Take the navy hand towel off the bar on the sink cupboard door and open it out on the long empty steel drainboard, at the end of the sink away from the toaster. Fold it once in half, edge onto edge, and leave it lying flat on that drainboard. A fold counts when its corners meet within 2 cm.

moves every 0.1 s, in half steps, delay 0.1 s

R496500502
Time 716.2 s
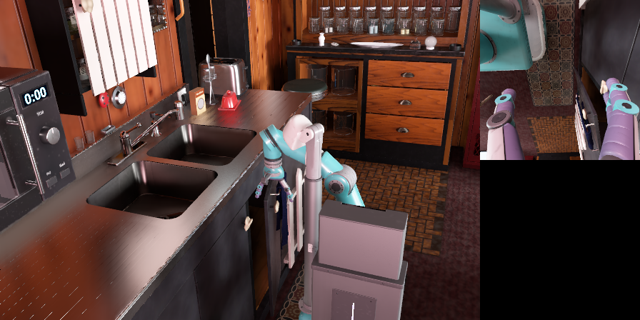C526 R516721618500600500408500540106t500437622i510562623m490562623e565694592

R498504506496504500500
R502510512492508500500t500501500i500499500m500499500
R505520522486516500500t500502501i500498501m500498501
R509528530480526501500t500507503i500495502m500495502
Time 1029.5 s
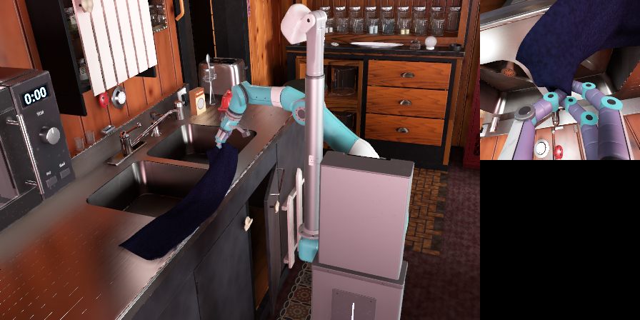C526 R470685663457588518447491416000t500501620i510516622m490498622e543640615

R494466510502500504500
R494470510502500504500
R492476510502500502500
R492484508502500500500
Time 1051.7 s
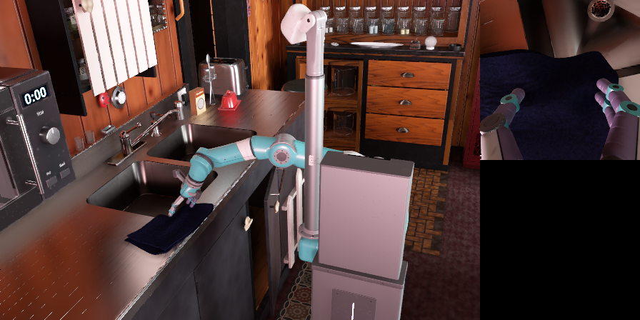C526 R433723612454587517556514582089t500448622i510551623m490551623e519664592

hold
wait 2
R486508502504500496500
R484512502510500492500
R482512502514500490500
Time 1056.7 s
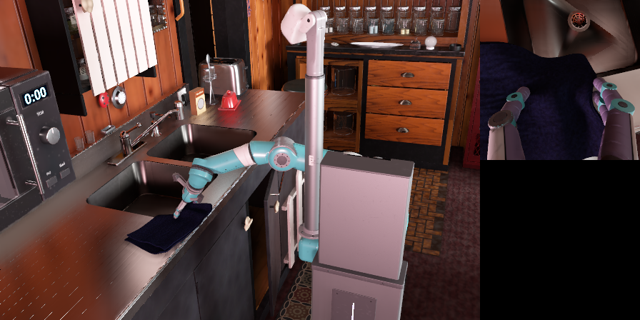C526 R436725614461584537556490582077t500455626i510547626m490546626e519665587

R486508502498500500500t500507499i500495499m500495499
R486510502496502502500t500507499i500495499m500495499
R486510502496502502500t500508498i500494499m500494499
R488508502496500502500t500509498i500493499m500493499
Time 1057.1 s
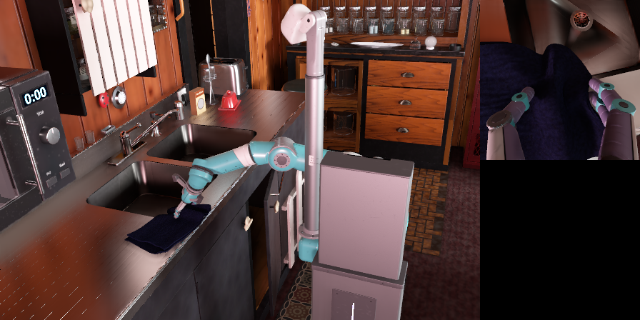C526 R435725613459584535557493582065t500461624i510541625m490540625e519665587

Rt500506498m500495498
Rt500503499i500497499m500496499
Rt500504499i500494499m500494499
R488504504
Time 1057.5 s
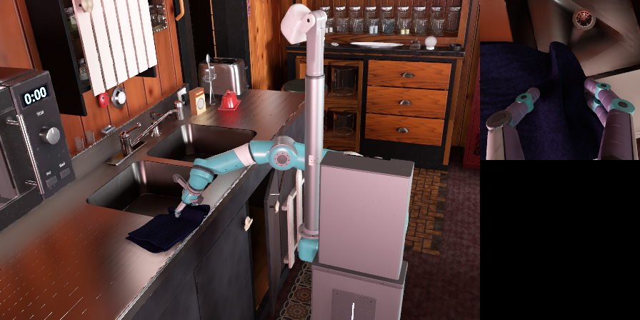C526 R435726613458584534557495582053t500467622i510535624m490534624e519664587

Ri500496499
Ri500497499
Rm500498500
hold
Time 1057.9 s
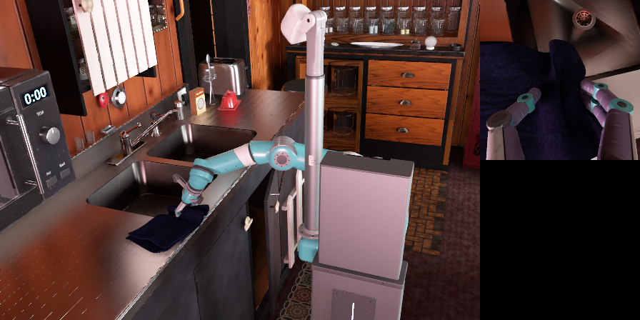C526 R435726613458584534557495582047t500469622i510531623m490530623e519664587

hold
hold
Rt500501500
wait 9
Ri500500501m500501500
Rt500496501i500504501m500505500
R488502504502500498500t500497500i500502500m500503500
Rt500488500i500511500m500512500
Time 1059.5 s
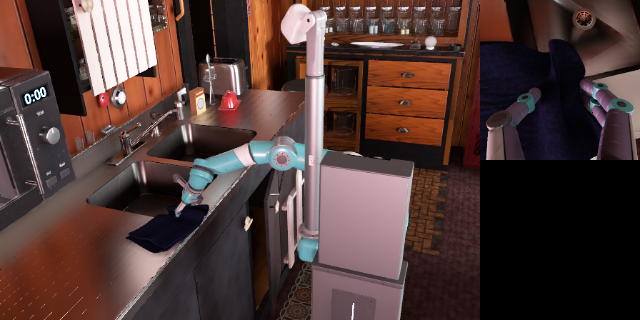C526 R435726613459584534557495582050t500468622i510532624m490531623e519664587

Rt500496500i500503500m500504500
R488502502502500498500t500488500i500510500m500510500
Rt500492500i500503500m500504500
R488502502502500498500t500483499i500511500m500511500
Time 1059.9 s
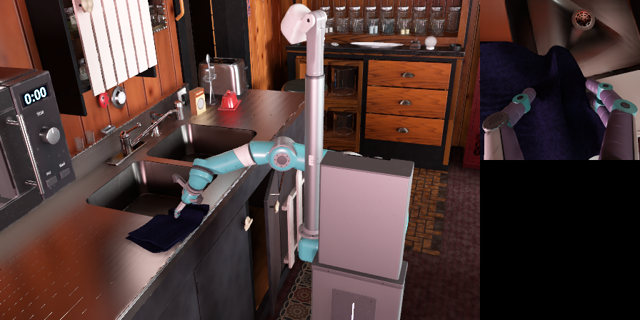C526 R435725613459584535556493582066t500459622i510540624m490540624e518665587

R486502504502500498500t500489499i500504499m500504499
R486500504504500496500t500484497i500510499m500510499
Rt500490498i500503499m500503499
R486500502504502498500t500485497i500511500m500511500
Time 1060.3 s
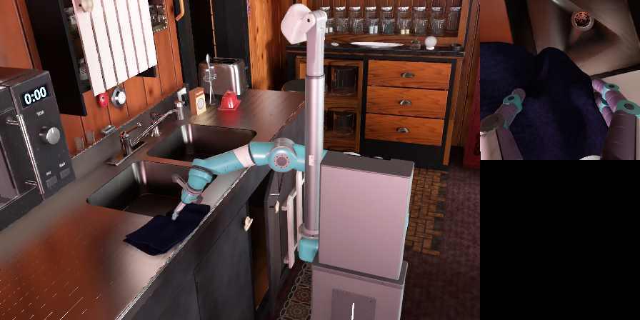C526 R435725613460584536556491582089t500445621i510548623m490548623e518666587

R486500502504502498500t500489499i500510501m500509501
Rt500495500i500510500m500509500
Ri500506500m500506500
Rt500503502
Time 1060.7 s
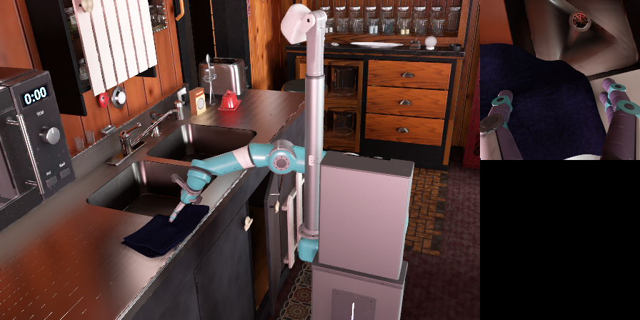C526 R435725613461584538557489582106t500434620i510561623m490560623e518667586

Rt500504503
Rt500505503
Rt500506503
hold
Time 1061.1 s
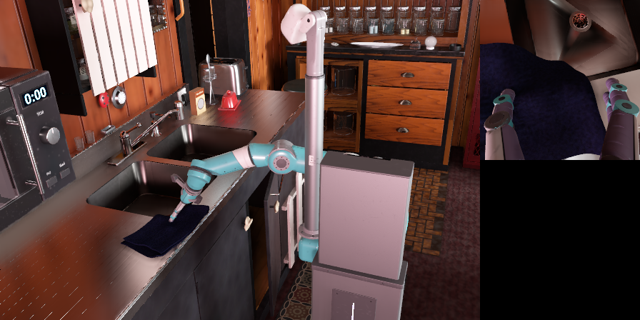C526 R435724613461584538557489582106t500437622i510562623m490562623e518667586

hold
hold
R488496504t500502501m500499500
R488486504t500505501i500496501m500496501
R486474502500496498500t500501499i500497500m500498500
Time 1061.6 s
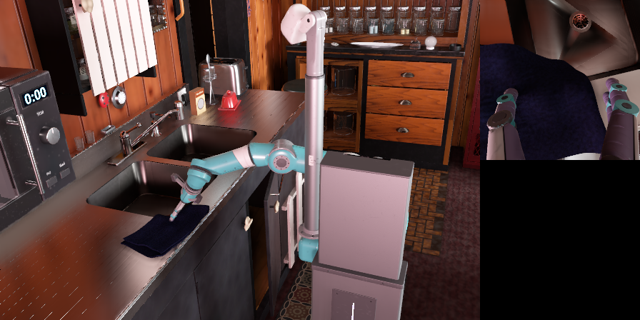C526 R435723613461584538557489582106t500440624i510561624m490560623e518666586

R486466500500494500500t500504501i500496501m500496501
R484470496500488502500t500500498i500499499m500498499
R484482492500480504500t500503501i500498501m500497501
R484492490500476504500t500513502i500490502m500490502
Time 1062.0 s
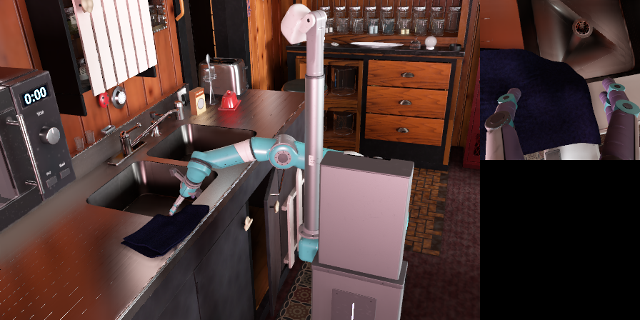C526 R434717611457583534549490587100t500443623i510558624m490557624e520660586

R484494490500474506500t500503499i500497499m500497499
R484496490500472506500
R484498490498472506500t500497498i500501498m500500498
R486498490498470504500t500498500i500501500m500500499
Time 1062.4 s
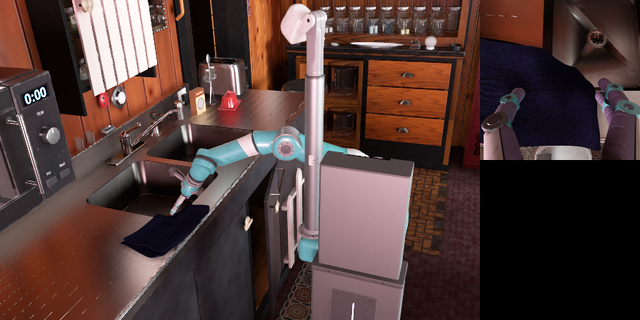C526 R433716608447581524531492595092t500447623i510553623m490552623e522655587

R486498488498470504500t500508501i500493501m500493501
R486496488498472506500t500502500i500499500m500498500
R486498488498472506500t500509501i500493501m500493501
R486498490500472506500t500499499i500500499m500499500
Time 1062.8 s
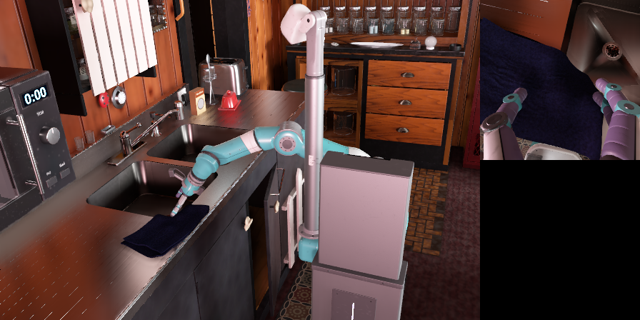C526 R432715605440579511511494599084t500451623i510550624m490548623e524652589

R484498490500472506500t500501499i500497499m500497500
R484498488498472506500t500500499i500498499
R484496488498470506500t500503499i500496499m500497499
R484496486498472510500t500503500i500496500
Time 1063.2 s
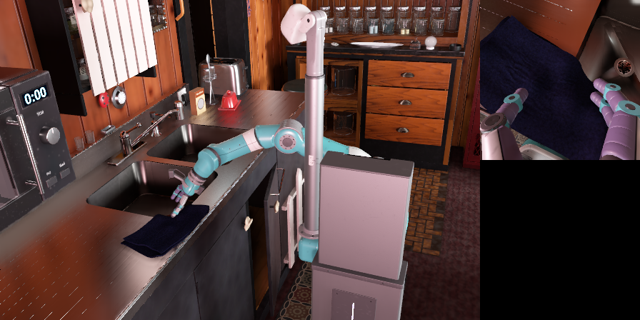C526 R430714602436577498490494599078t500453622i510546623m490545623e524652592

R486498482498474512500t500503500i500495500m500496500
R487496480500476516500t500503500i500495500m500496500
R489496478499478520500t500503500i500495500m500494500
R489498480497480522500t500503500i500495500m500495500
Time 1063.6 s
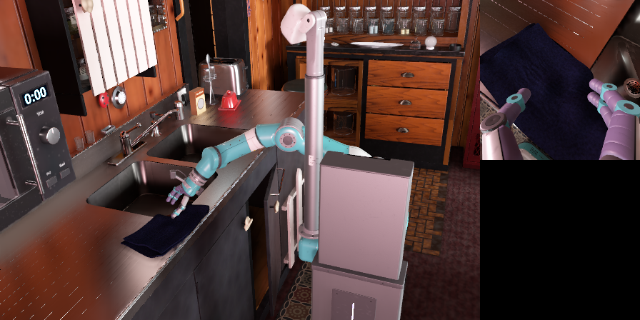C526 R429713597429569486474493596070t500457622i510541623m490540623e525651593

R489498480497480522500t500507500i500495500m500495500
R487496478497480522500t500508500i500495500m500495500
R487496478497480522500i500495500m500495500
R487496480499480520500t500507500i500495500m500495500
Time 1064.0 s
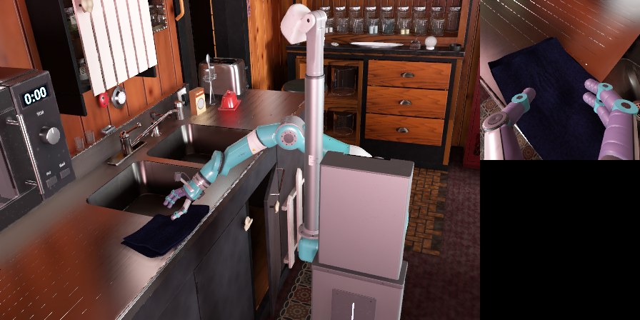C526 R429712592422557475462489592057t500464622i510535623m490534623e526650594

R488496482499482520500t500504500i500495500m500495500
R490498486498484516500t500504500i500495500
R490500492498488512500t500505499i500495500m500495500
R490500498t500502500i500498500m500499500
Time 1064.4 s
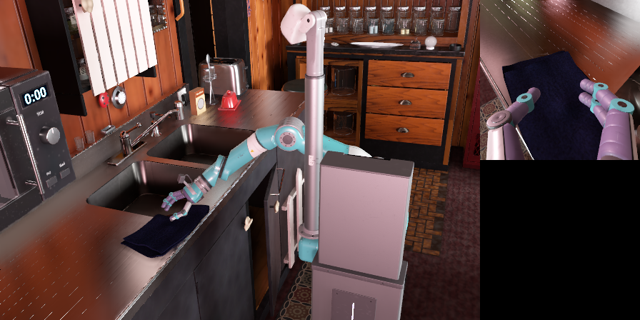C526 R428711588419547466454485588046t500469622i510530623m490530623e525652595

Rt500506499i500495499m500495499
Rt500499500i500501500m500501500
Ri500501500m500501500
R492502502502500500500
R492504506506496500500
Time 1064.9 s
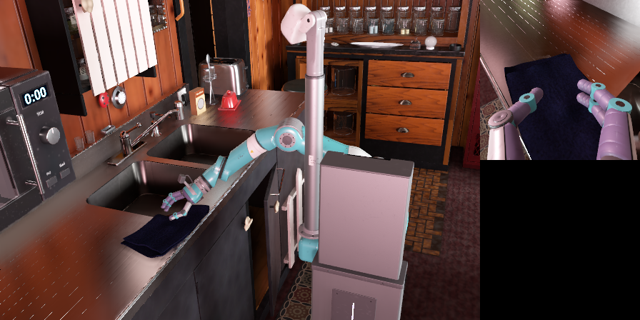C526 R428711588419547465454485587044t500470622i510529623m490529623e525652595

R494504510514490502500t500498500i500502500m500502500
R496502514526482505500
R496500514538476505500t500498500i500503500m500503500
R498496516548468507500
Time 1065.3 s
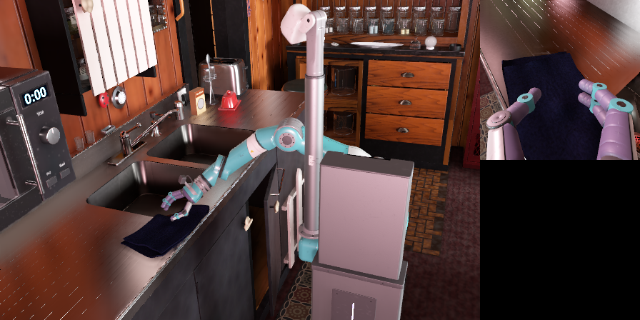C526 R428711589421550465447471580047t500469622i510530623m490530623e525652596

R498496518554464507500t500497500i500503500m500503500
R497496520560460508500
R497496520562460506500t500497500i500503500m500503500
R497496520562460506500
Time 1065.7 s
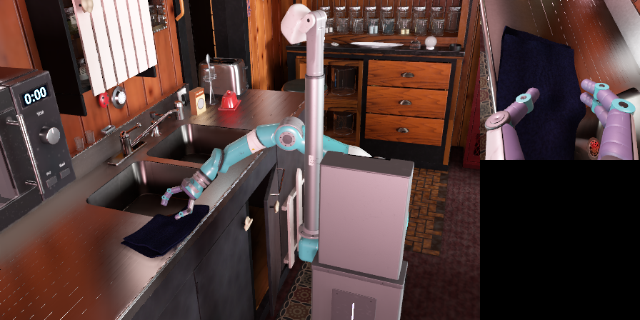C526 R430710593427559467432442545052t500466622i510533623m490533623e525652596

R497496520562458504500t500497500i500503500m500503500
R497500520564458502500
R498506518564458500500t500497500i500503500m500503500
R498510518562458500500
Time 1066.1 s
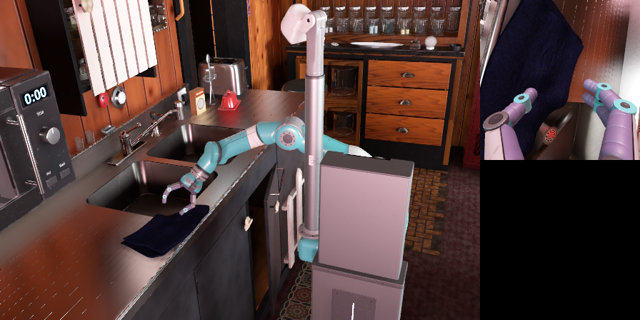C526 R431710597434571476428431493058t500463622i510535623m490535623e525651595

R498514518560458498500t500497500i500503500m500503500
R500518518560460494500
R500518518562458492500t500497500i500503500m500503500
R498518516560458492500
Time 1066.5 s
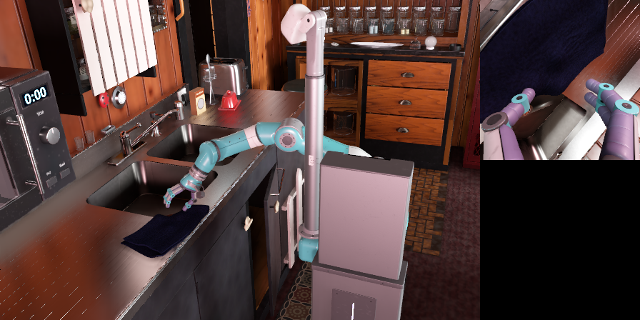C526 R433713600441580491437447444063t500461622i510538623m490538623e524652593

R498516518558460490500t500497500i500503500m500503500
R498516516550464489500
R496514514542470489500
R496512512532478491500
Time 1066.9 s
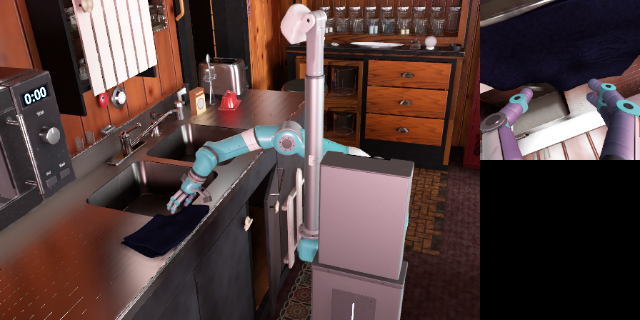C526 R434716604447584508455479413069t500458622i510541623m490541623e523653590

R494508508522486495500
R492506506512492498500
R492502504
hold
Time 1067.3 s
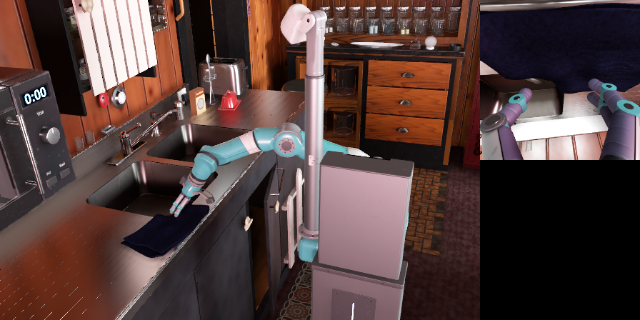C526 R434717605448584514464494407069t500458622i510541623m490541623e523654589

hold
R492512504
R492520504
R492528504
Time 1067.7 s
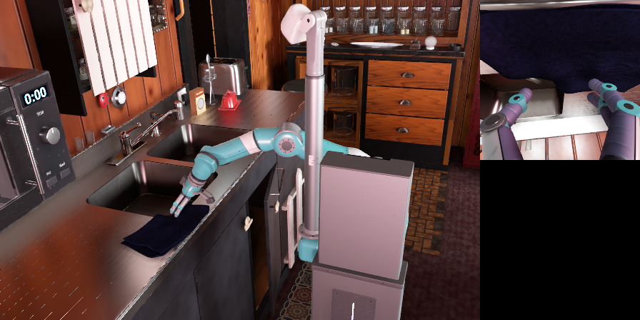C526 R435718605448584514463493407069t500458622i510541623m490541623e523654589

R492534504
R496534506
R500528512
R505518524500500498500
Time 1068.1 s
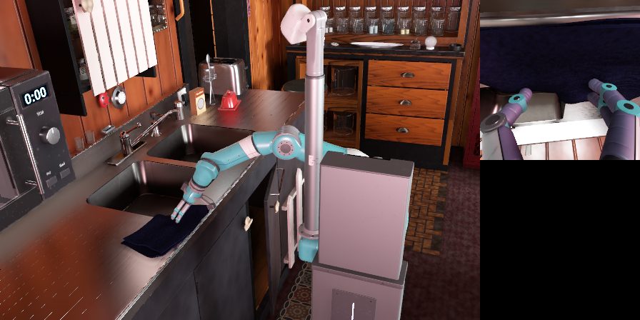C526 R435725605448584514463493407069t500458622i510541623m490541623e522656589

R513510536500498498500
R521508549500496498500
R527506557500496500500i500499501
R528506559500494500500t500499501
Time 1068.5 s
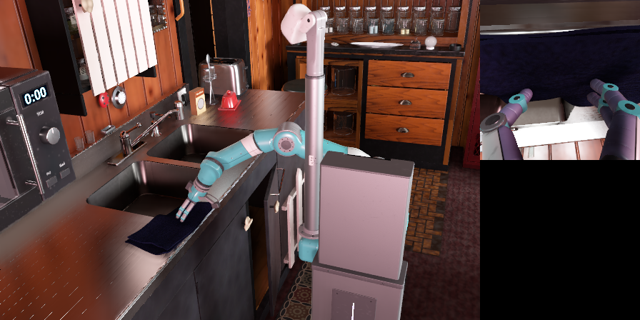C526 R439726613448584514465494406070t500458622i510543623m490541623e524652594

R528506559500494498500i500498501
R528506561498494498500i500497500
R528506561498496498500t500498500i500496500
R528506561500496498500
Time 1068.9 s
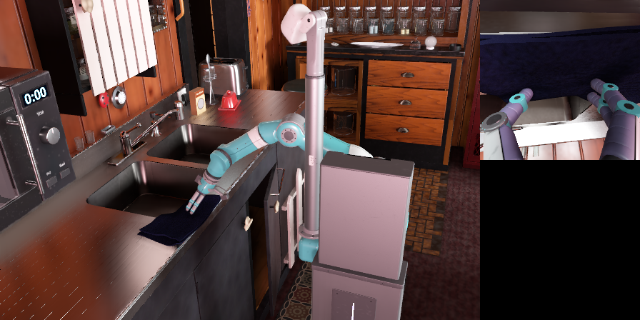C526 R447725624448584511469493405069t500458623i510543623m490541623e528649601

R528506561500494500500
R528506561500494500500t500498500
R526506563500494500500t500498500
R526506561500494498500
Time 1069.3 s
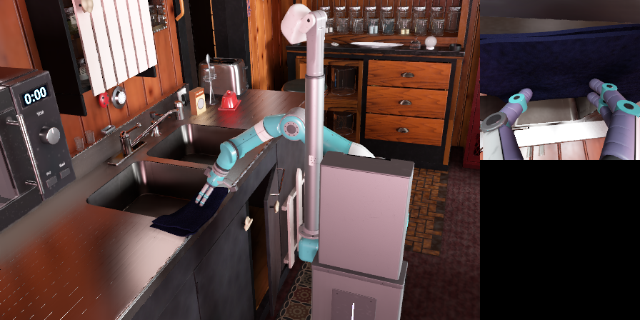C526 R454725636447584510472494404070t500458622i510542623m490541623e532648608

R526504559500494498500
R521498549i500497501
R513488538498498500500i500496501
R503478520
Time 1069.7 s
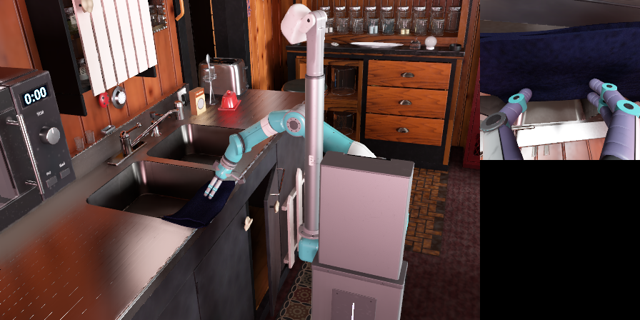C526 R460725647447585508476494403070t500457622i510541623m490541623e536647613

R492470500500500500500t500504500i500496500m500496501
R475476469504502500500t500507500m500495500
R457488443506504500500t500516499i500491499m500488500
R448498425506508500500t500503500i500496500m500495500
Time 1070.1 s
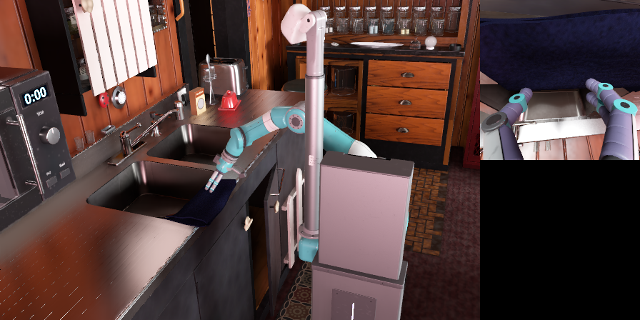C526 R458719644447584509475495403062t500461622i510537624m490538623e535645609

R444502416506508500500t500504500i500495500m500495500
R442502412506508500500t500504500i500495500m500495500
R440502412506508502500t500509500
R440504412506510502500t500505500i500495500m500495500
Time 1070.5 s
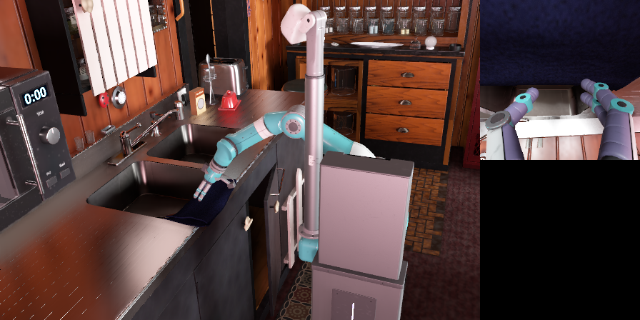C526 R448719626448584517469500405048t500468622i510530623m490530623e529646597

R442504416506510502500t500505500i500495500m500495500
R450502433506508502500t500505500i500495500m500495500
R461502453t500505500i500494500m500495500
R477502477502502500500t500502500i500498500m500498500
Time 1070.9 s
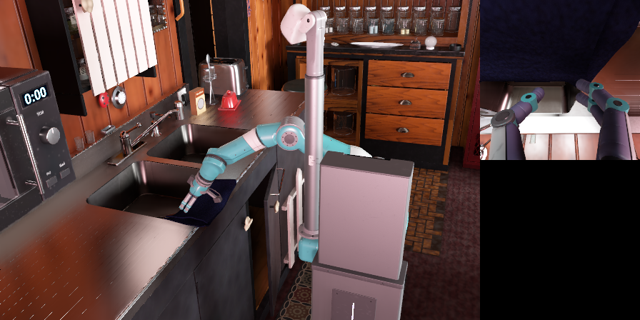C526 R438719609448582523463503407036t500475622i510525623m490525623e524651588

Rt500508498i500493499m500494499
Rt500502500i500498500m500497500
Rt500505499i500495499m500496499
R492504502t500499500i500499500m500500501
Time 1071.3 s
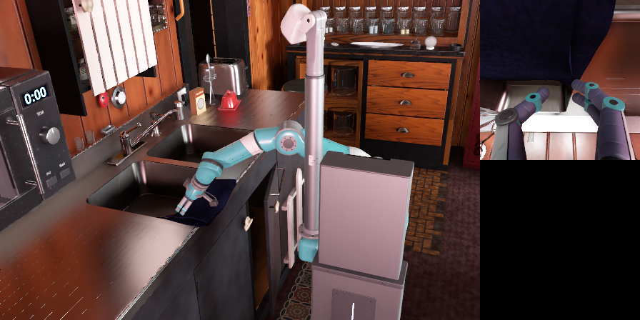C526 R437719607448582524463504407026t500480622i510520623m490521623e524651587

R496506496500496500500i500501500
R500508488498494498500i500501500m500500501
R507512480498490498500t500499501m500499500
R509516474496486498500m500498499
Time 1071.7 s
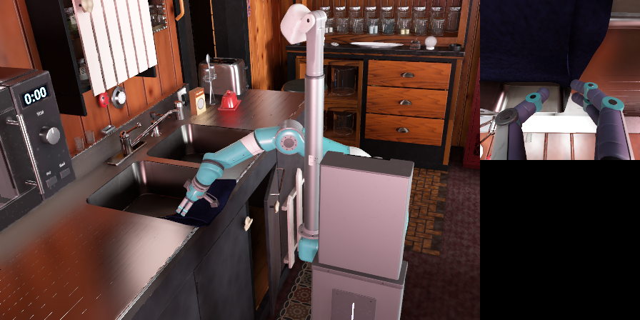C526 R438720605447582522466503406026t500480622i510520623m490521624e524650586

R509518476496486498500i500499500
R504520484498490500500t500501500
R498520492
R494520500
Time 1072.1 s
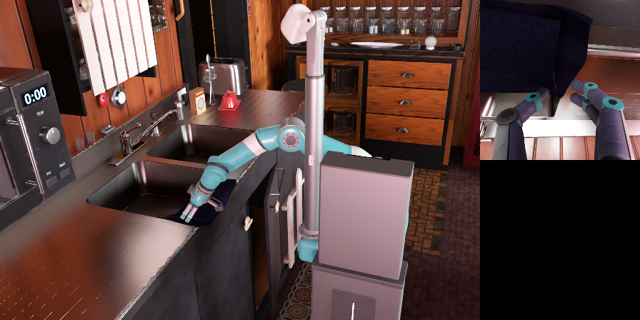C526 R441724600446583516474502403025t500479622i510519623m490519623e525648586

R494518504
R494512504500500498500
R494510504
Ri500501501
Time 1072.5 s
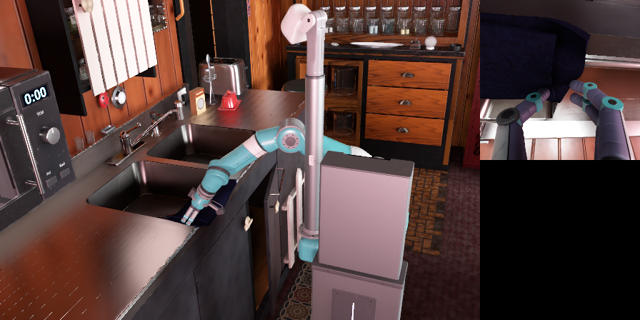C526 R441726600446583516474502403024t500480622i510518622m490519623e525649586

hold
hold
R492510504500498498500t500503499i500500501m500499500
R492510502500494498500t500510497i500494499m500493499
R492510500500492498500t500519492i500488496m500486495
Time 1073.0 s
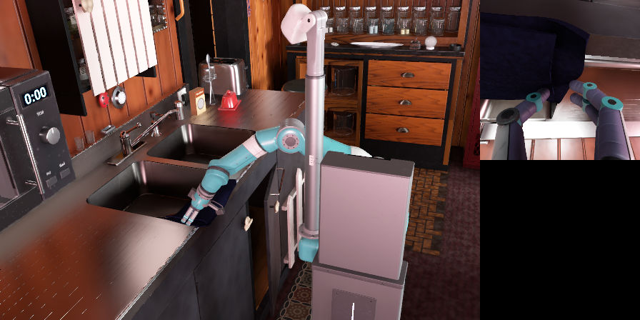C526 R440726599446583515476501403023t500481622i510517622m490518623e525649586

R492508500502494498500t500525488i500482493m500481492
R492508502502496500500t500518491m500485494
R492506504500498500500t500507498i500492498m500493498
Rt500484508i500511506m500510505
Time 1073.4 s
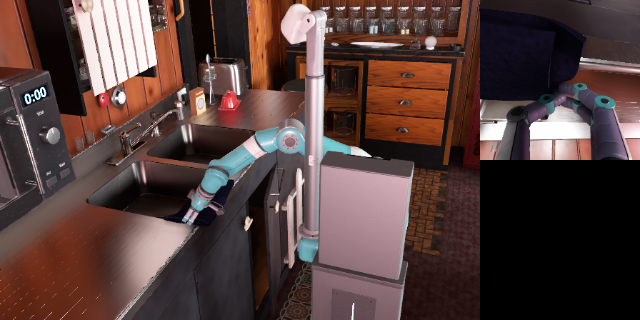C526 R440727599445583513480502402000t500501614i510504618m490504618e525649586

Ri500514507m500510505
Ri500515506
Ri500515505
Rt500498501i500515505
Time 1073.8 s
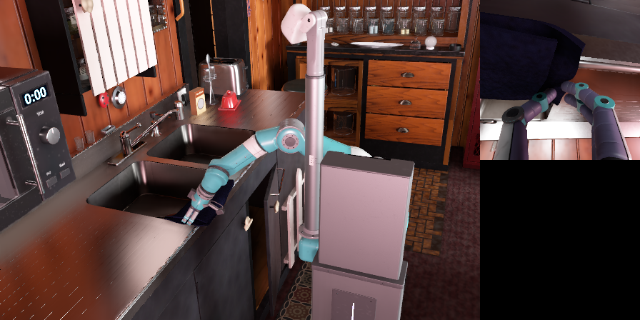C526 R440726599445583513480502402011t500486622i510509621m490513623e525649586

hold
Ri500515504
Ri500513503
hold
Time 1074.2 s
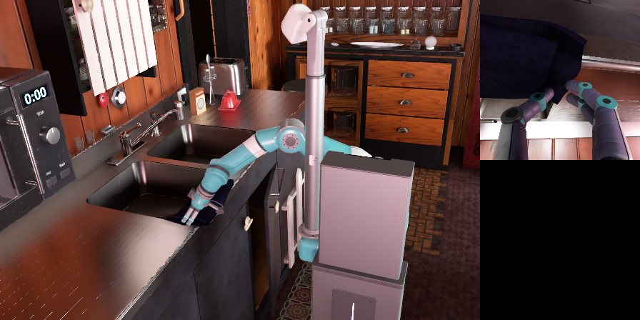C526 R440726599445583513480502402015t500485622i510514623m490514623e525649586

Ri500511503
hold
R494510504i500509503
R492504504504502498500
R490496504508502496500m500501500
R490488504508500496500
